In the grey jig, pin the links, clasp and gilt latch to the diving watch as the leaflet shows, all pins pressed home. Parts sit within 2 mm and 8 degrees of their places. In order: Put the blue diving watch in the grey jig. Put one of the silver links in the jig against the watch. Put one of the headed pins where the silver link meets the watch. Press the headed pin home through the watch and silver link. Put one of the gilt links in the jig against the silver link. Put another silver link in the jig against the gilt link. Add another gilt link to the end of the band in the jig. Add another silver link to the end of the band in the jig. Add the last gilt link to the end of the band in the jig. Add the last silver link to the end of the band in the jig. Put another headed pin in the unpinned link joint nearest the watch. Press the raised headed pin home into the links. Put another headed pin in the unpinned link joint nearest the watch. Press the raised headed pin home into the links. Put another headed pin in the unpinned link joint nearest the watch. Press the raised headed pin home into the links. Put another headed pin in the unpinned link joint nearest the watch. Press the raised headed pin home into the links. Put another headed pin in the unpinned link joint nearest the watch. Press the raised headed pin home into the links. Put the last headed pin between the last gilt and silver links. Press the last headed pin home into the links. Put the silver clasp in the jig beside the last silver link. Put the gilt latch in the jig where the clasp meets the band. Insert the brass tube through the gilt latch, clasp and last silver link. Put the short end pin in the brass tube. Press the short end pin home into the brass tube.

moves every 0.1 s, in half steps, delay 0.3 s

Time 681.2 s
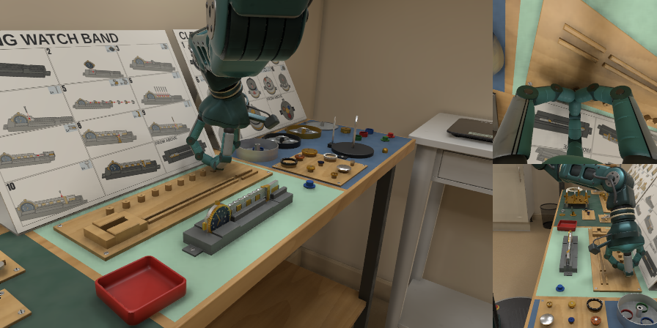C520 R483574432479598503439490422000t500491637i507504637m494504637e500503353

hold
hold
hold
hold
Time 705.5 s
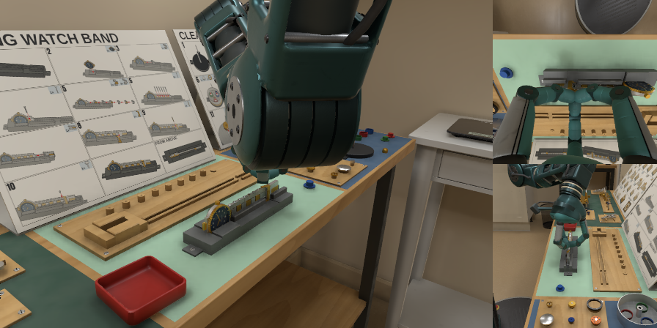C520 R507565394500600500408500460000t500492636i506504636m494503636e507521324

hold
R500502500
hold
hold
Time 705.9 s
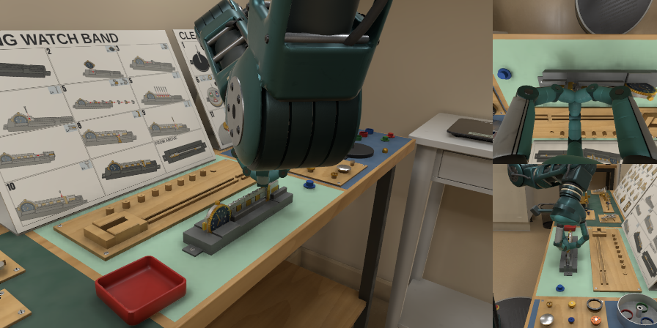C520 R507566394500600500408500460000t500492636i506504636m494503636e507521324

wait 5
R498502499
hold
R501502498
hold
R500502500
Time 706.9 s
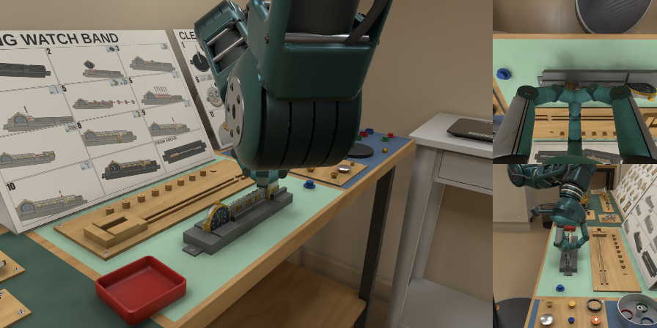C520 R507567394500600500408500460000t500492636i506504636m494503636e507521324

hold
hold
hold
hold
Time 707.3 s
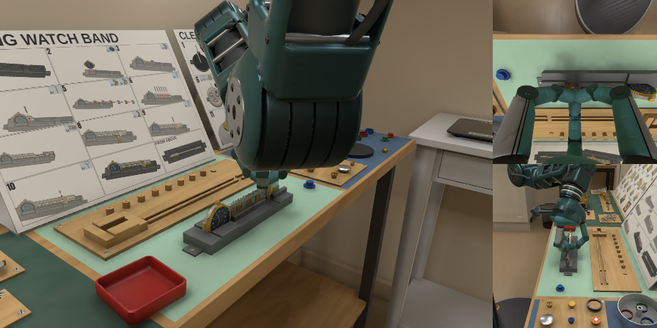C520 R507567393500600500408500460000t500492636i506504636m494503636e507521324

hold
R500502500
hold
hold
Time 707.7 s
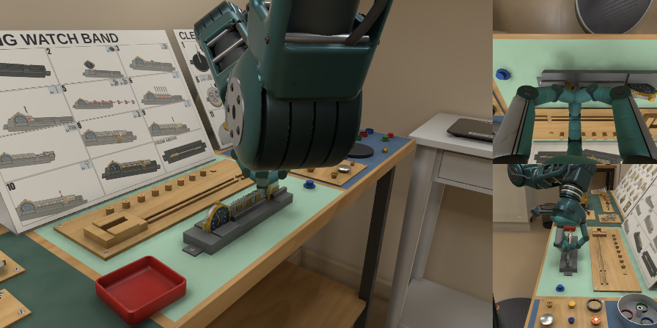C520 R507567393500600500408500460000t500492636i506504636m494503636e507521324

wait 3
R500500500
R500498500
R500496500
R500494500m505497496
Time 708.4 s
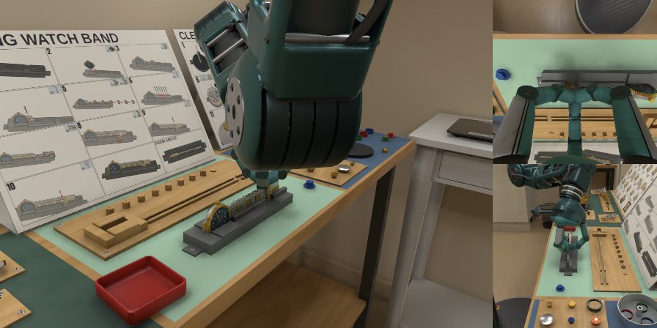C520 R507567393500600500408500460000t500492636i506504636m494503636e507521324

R500492500
R500492500
R500492500
R500494500
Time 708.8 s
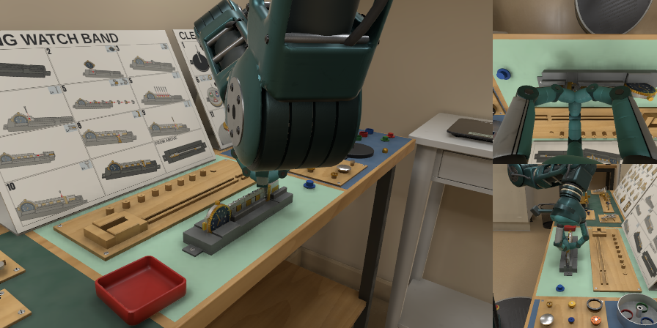C520 R507566393500600500408500460000t500492636i506504636m494503636e507521324

R500494500
hold
hold
hold
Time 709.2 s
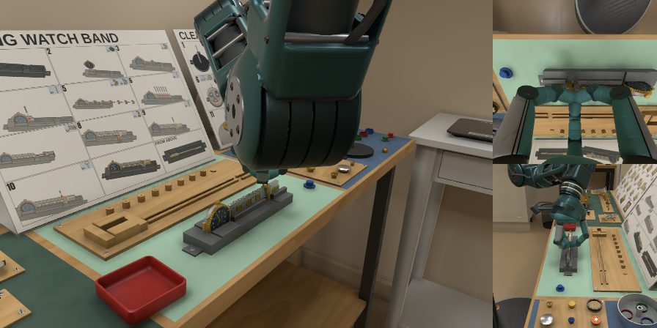C520 R507565393500600500408500460000t500492636i506504636m494503636e507521324

hold
hold
R500502500
R500506500
R500506500
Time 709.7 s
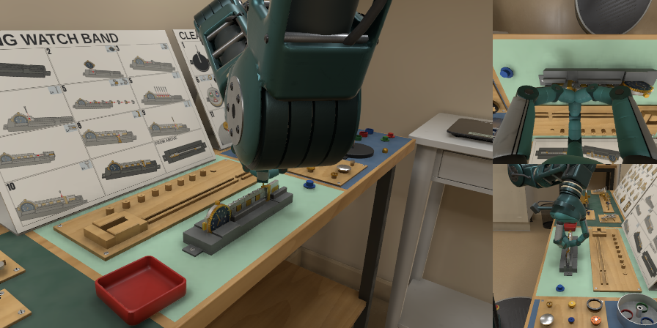C520 R507564393500600500408500460000t500492636i506504636m494503636e507521324

R500506500
R500506500
R500506500
R500504500
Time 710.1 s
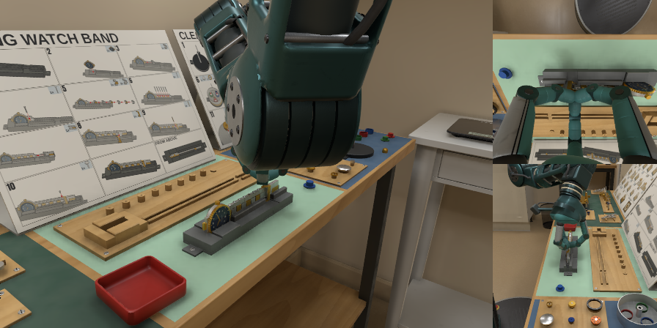C520 R507565393500600500408500460000t500492636i506504636m494503636e507521324

R500504500
R500504500
R500504500
R501504498
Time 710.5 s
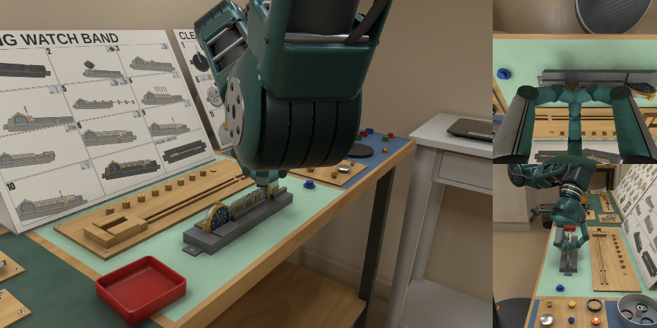C520 R507566394500600500408500460000t500493636i506504636m494503636e507521324

R501504498
R500504500
hold
hold
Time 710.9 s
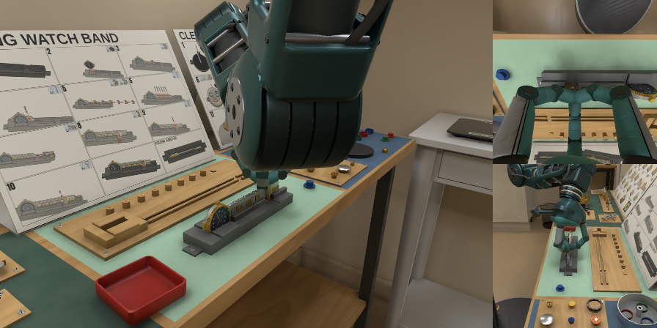C520 R507567393500600500408500460000t500493636i506504636m494503635e507521324

hold
hold
R500504500
hold
hold
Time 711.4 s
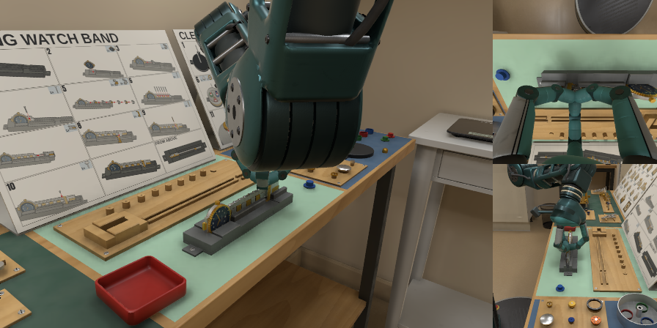C520 R507567393500600500408500460000t500493636i506504636m494503635e507521324

hold
hold
hold
hold
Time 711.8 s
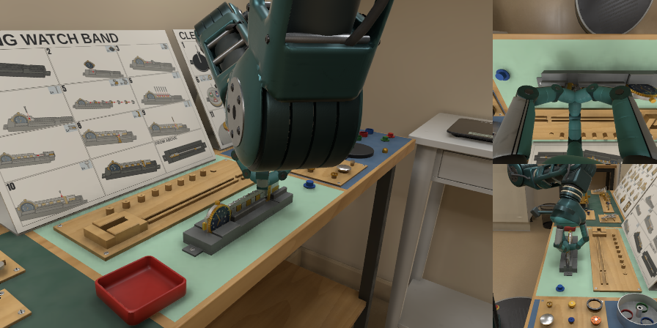C520 R507567394500600500408500460000t500493636i506504636m494503635e507521324

R500500500t500502499i497498498m504498497
Rt500501500i499499499m501499499
Rt500499500i501500500m499500500
Rt500498500i501501500m499501500
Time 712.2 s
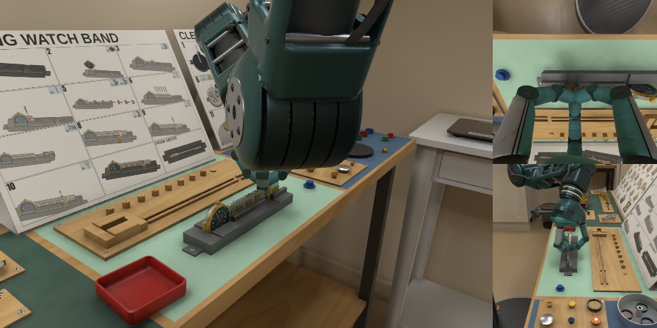C520 R507567394500600500408500460000t500493636i506504636m494503635e507521324

Rt500497500i502501500m498501500
Rt500497500i503502500m497502500
Rt500495500i505503500m494503500
Rm493504501
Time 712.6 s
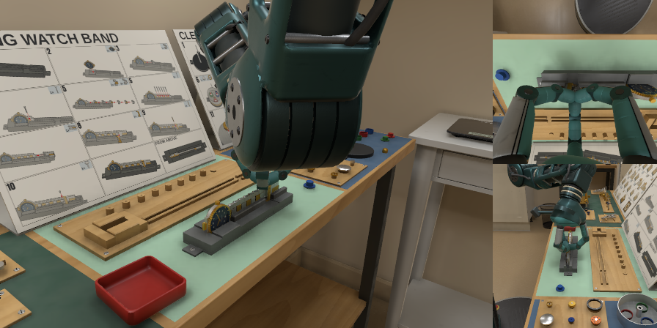C520 R507567394500600500408500460000t500491636i507504636m494504635e507521324

Rm496503501
Ri502501501
Rt500499501
hold
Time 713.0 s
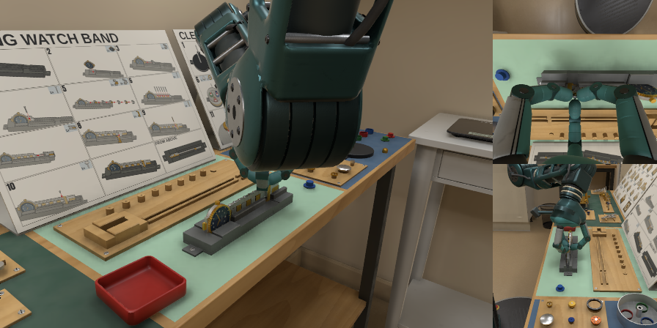C520 R507567394500600500408500460010t500486636i511507636m489507635e507521324

hold
R500496500
R500492500
R501490498
R501490498
R504494495
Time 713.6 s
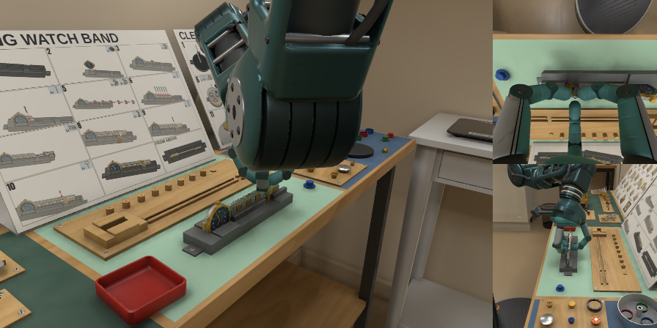C520 R507567394500600500408500460014t500485637i513508637m487508636e507521324

R509496495
R512498492
R513500490
R510502491
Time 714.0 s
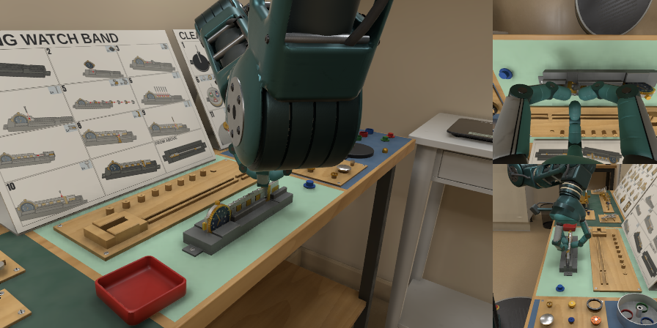C520 R508565393500600500408500460014t500485637i513508637m487508636e507521323

R507504494
hold
R500502500
hold
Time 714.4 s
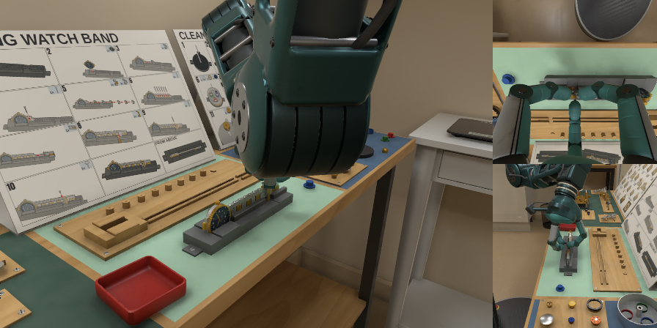C520 R510565391500600500408500460014t500485637i513508637m487508636e508522321

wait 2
R498502499
R498504499
R501504498
R501504498
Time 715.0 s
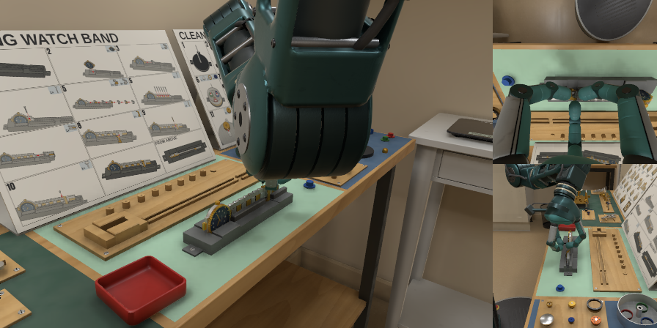C520 R510566391500600500408500460014t500485637i513508637m487508636e508522321

R500506500
R500506500
R500506500m500500501
R498508499
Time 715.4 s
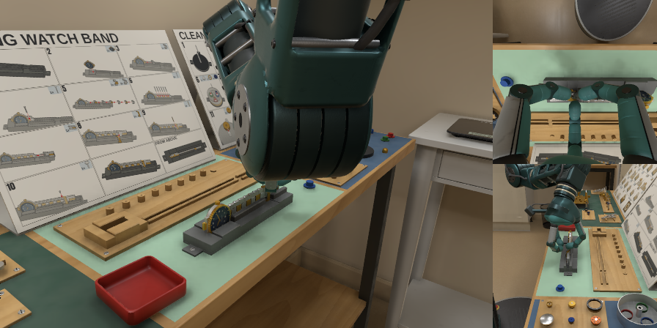C520 R510566391500600500408500460014t500485637i513508637m487508636e508522321

R499510497m499501503
R499510497m497502504
R501510498
R500512500m495503506
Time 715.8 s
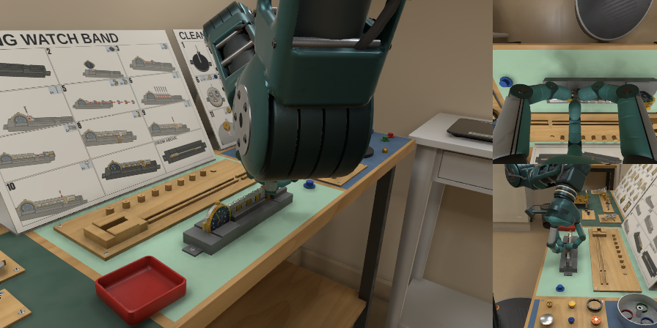C520 R510567391500600500408500460012t500485637i513508637m489506634e508522321

Rm494504506
Rm493504507
Rm491505508
hold
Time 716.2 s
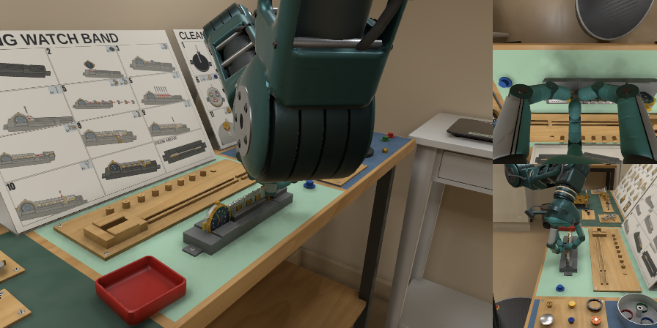C520 R510568391500600501408500460011t500485637i513508637m491505633e508522321

Rm490506509
Rm491505509
Rm491505509
Rm491505508
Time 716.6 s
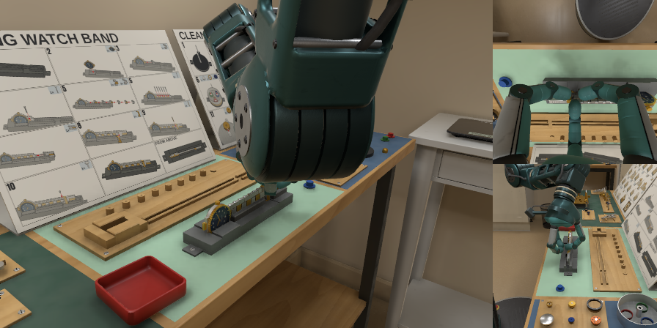C520 R510568391500600501408500460012t500485637i513508637m489506634e508522321

R499516497m490506508
R499518497
R500520496
R500524496
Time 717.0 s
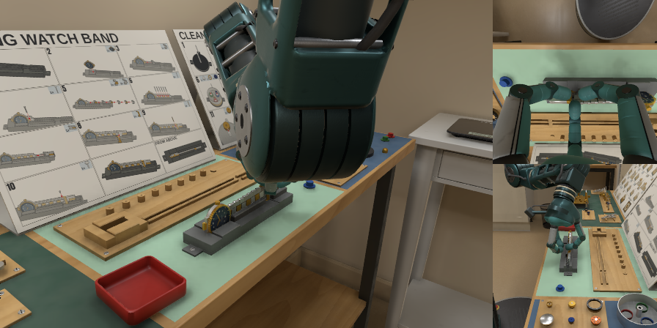C520 R510567391499600501408500460013t500485637i513508637m488507636e509522321

R500526496
R500526496m489506510
hold
Rm488507511
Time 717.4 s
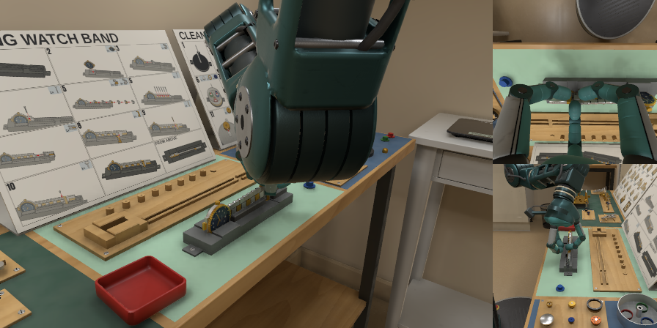C520 R510568391499600502408500460013t500485637i513508637m488507635e509522320

hold
Rm487507512
hold
Rm487508513
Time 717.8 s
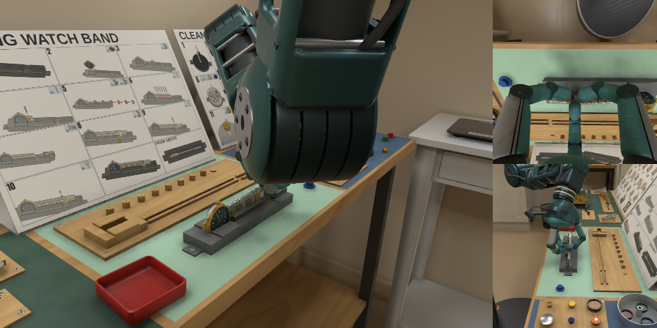C520 R510568391499600502408500460013t500485637i513508637m488507634e509522320

hold
Rm486508513
hold
hold
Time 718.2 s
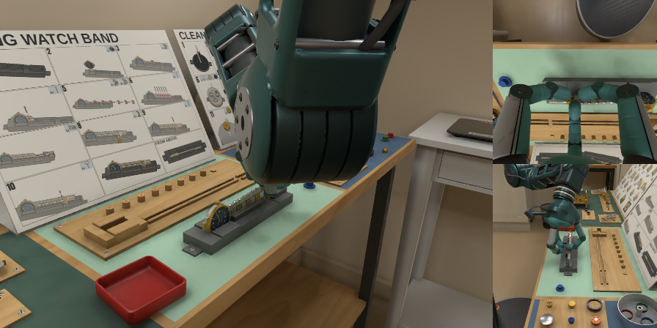C520 R510568391499600502408500460013t500485637i513508637m488507635e509522320

Rm485508512
hold
hold
R500520496
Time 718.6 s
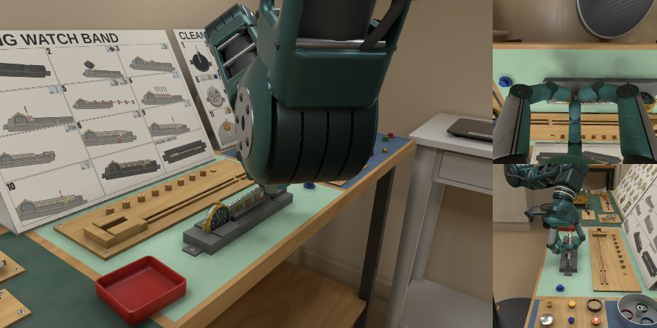C520 R510568391499600502408500460013t500485637i513508637m488507636e509522320

R499514497
R498508499
R499500502
R498496504
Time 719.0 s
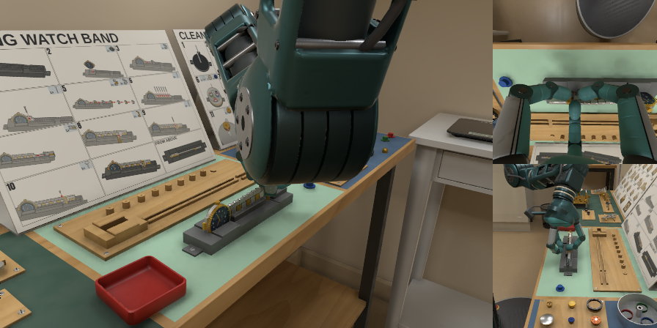C520 R510568391499600502408500460014t500485637i513508637m486508638e509522320

R497490503t500498500i502501500m488507506
R496484505t500495500i505503500m486508503
R495480507t500499500i501501500m491505501
R496480505t500495500i504503500m491505498
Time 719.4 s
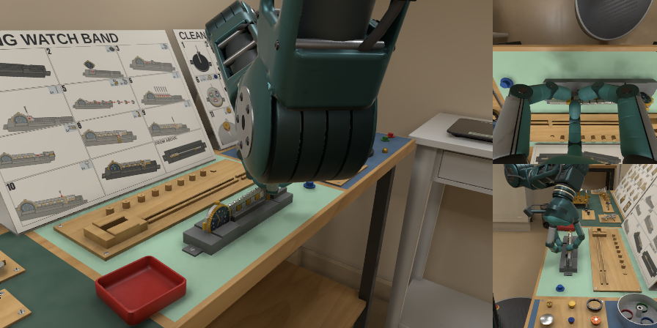C520 R511567391499600500408500460016t500485637i513508637m483510642e509522321

R498484499t500492500i507504500m501499493
R501490498t500491500m503498493
Ri505503500m503498495
R502498501
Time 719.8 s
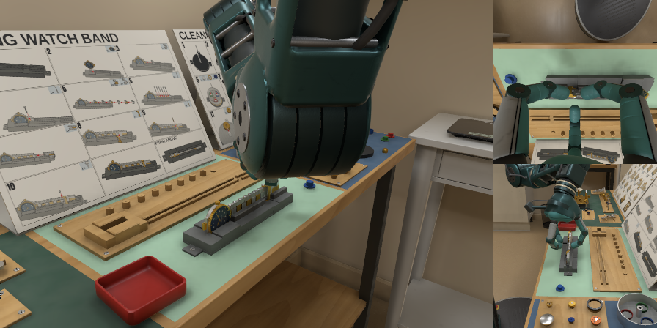C520 R510563391500600500408500460029t500481637i516509637m473516644e508522322

hold
hold
hold
R497494501500496500500t500495500i504503500m496502500
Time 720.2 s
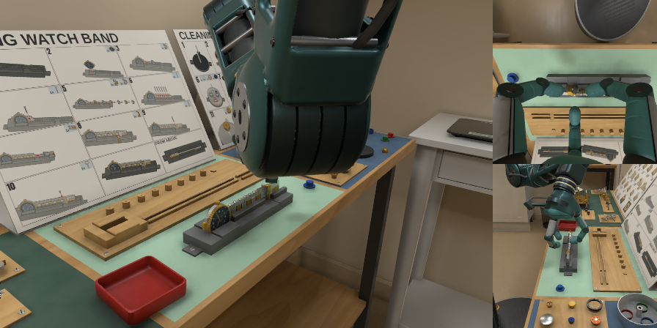C520 R510562391500600500408500460038t500473637i523513637m476514637e508521322

R493486501500494500500t500492505i509505507m491505507
R486482502500490500500t500487513i510506512m490506512
R479482504500488500500m493504510
R469482506500486500500i505503507m495503507
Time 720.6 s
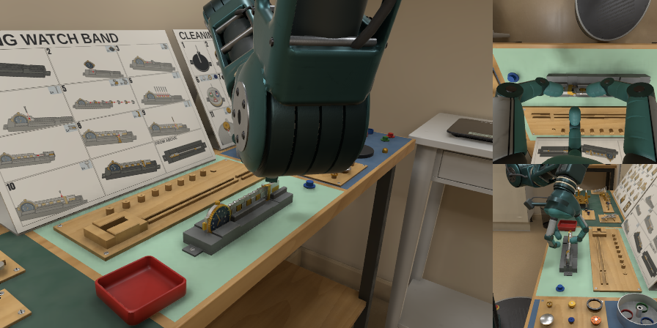C520 R510561391500600500409500459043t500470637i525515637m474515637e508521322

R459482508500486500500
R454486510500486500500t500498500
R450490513500486500500t500500499
R450492513500486500500t500499500
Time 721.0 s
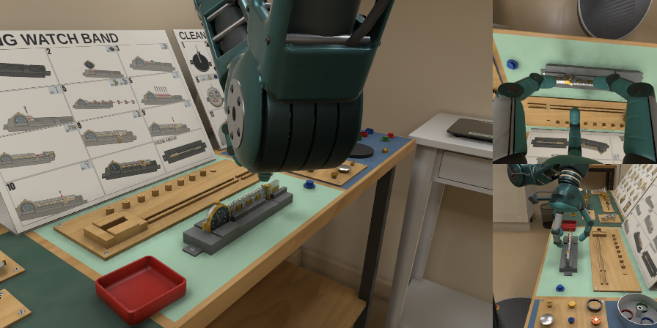C520 R505557392500600500413500451066t500459650i536521649m464521650e506521324

R455494513500488500500
R463498510499490502500
R471498507501492503500
R483498504
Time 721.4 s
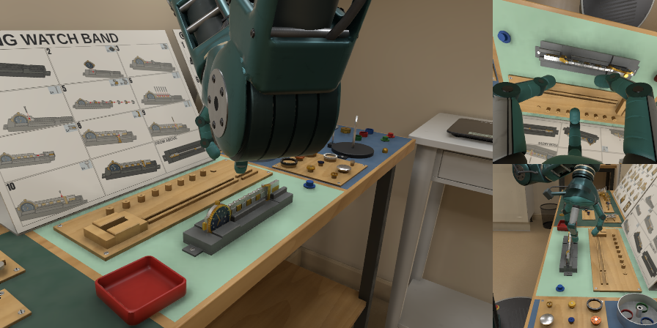C520 R494554395501600500419500442068t500458650i537521650m463521651e502519327

R495500502500498500500
hold
hold
hold
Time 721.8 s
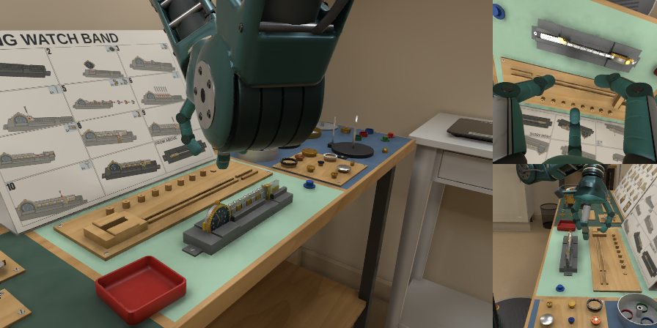C520 R489554396500600500421500438068t500457650i537521650m463521651e500518328

R511500496500504500500t500505494i496497492m505497492
R524502491500508500500t500509489i491495486m510494486
R535504489500510500500t500511488i490494488m510494488
R542506488500512500500t500510492i491495493m509495493
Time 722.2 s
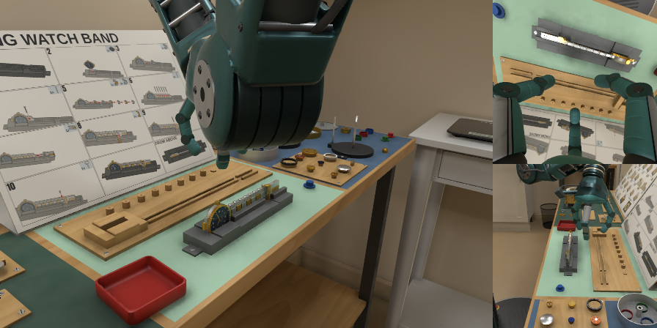C520 R489554396500600500421500438068t500458650i536521650m463521650e500518328

R549508489500512500500i491495498m508495498
R551510488500514500500t500503499i495497499m505497499
R549514489500514500500t500502500i496498500m504498500
R542516488500514500500t500505500
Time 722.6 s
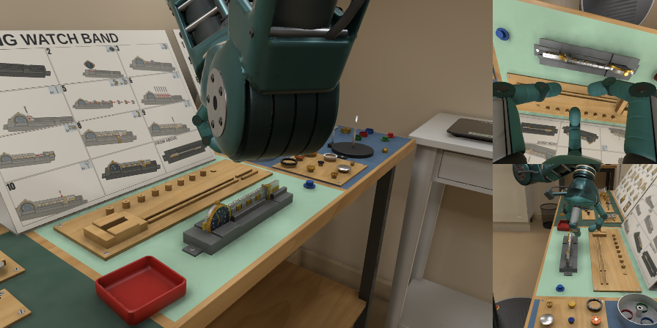C520 R499555394500600500416500446037t500472637i523513636m477513637e504520325

R534516491500514500500t500500499i496498499m504498499
R527518494501512498500t500500498i495497497m505497497
R516518498501510498500t500499500i499500500m501500500
R507516499500508500500t500503499i499499499m501499499
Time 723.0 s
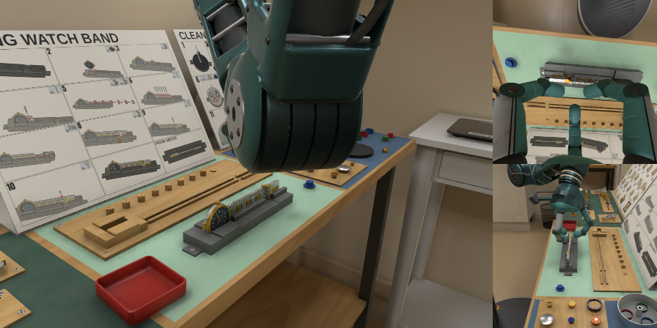C520 R507558392499600500411499454030t500476637i519511636m481511637e507521323

R503508499500506500500t500502501i503502502m497502502
Rt500503501m498501501
R500500500
hold
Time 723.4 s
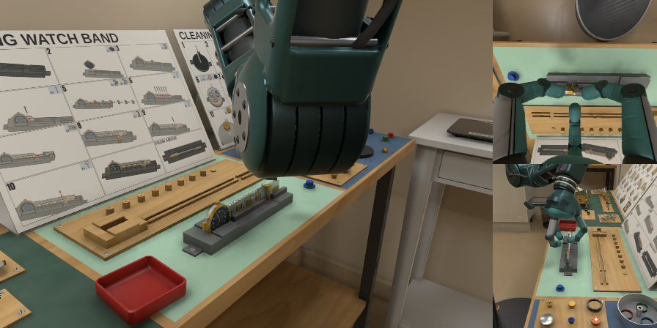C520 R510562391500600500408500460025t500476635i517510635m483510635e508521322

hold
R500506500t500503500i497499500m502499500
R500512500t500505500i496497500m504498500
R500516500t500505500
R500514500t500504500i496498500m504498500
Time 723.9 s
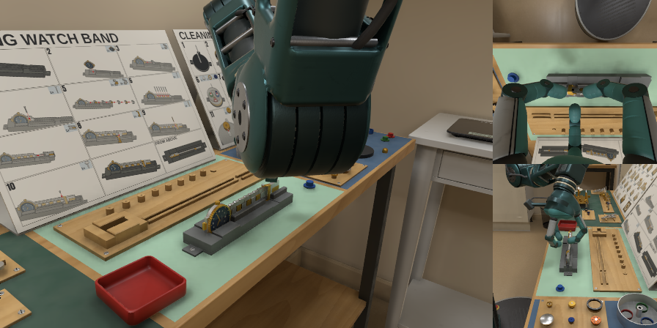C520 R510562391500600500408500461027t500478637i519511637m482511636e508521322

R498514499t500501499i497498498m502499498
R498512499t500501500i498499500m502499500
R501510498t500501499i498499499m502499499
R501508498t500502498i496498498m504498498
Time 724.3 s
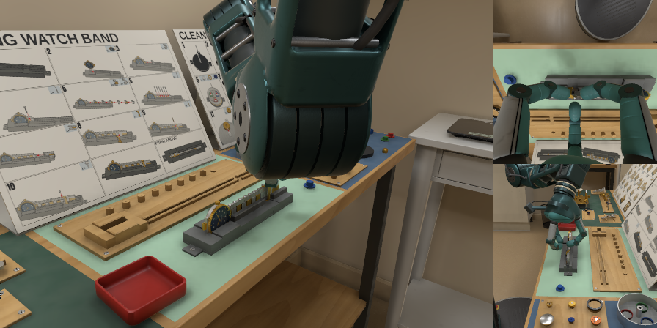C520 R510565391500600500408500461016t500484636i515508637m486508636e508522321

R500508500t500501500i499500500m501500500
R498508499t500500501i501501501m499501501
R501508498m498501502
R501508498
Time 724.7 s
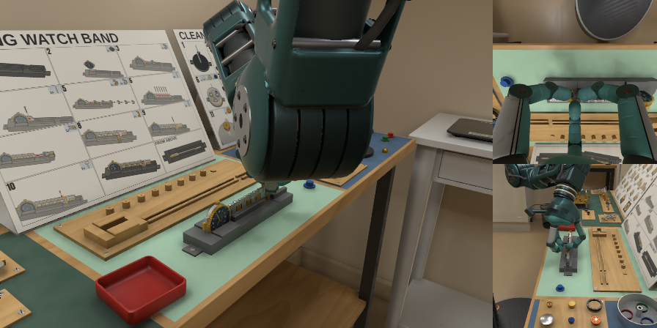C520 R510567391500600500408500461012t500485635i512507635m488507635e508522321

R501512498
R499514497m497501503
R500516496
R500518496m496503505
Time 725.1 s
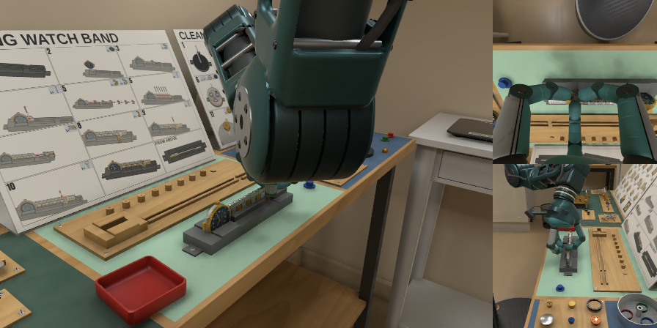C520 R510568391500600501408500460012t500485636i513507636m489507634e509522320

R500518496m495503506
R501518494
hold
Rm493504508
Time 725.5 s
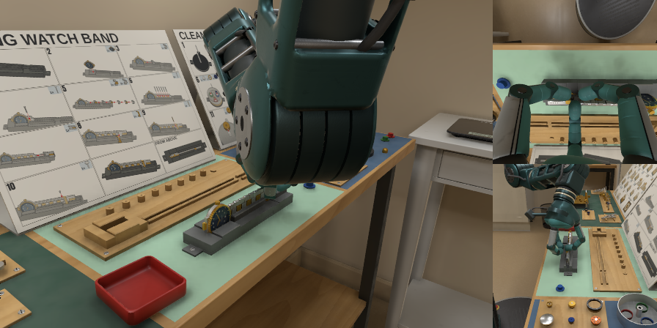C520 R510569391499600502408500461011t500485636i513508636m490506631e509522320

Rm492505509
Rm491505510
Rm490506511
hold
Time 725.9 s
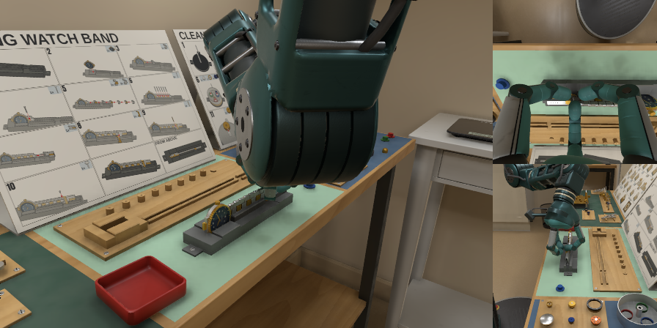C520 R510569391499600502408500461011t500485636i513508636m491505631e509522320

Rm489506512
R499512497m488507513
R500506500m487508513
R499500502m486508514
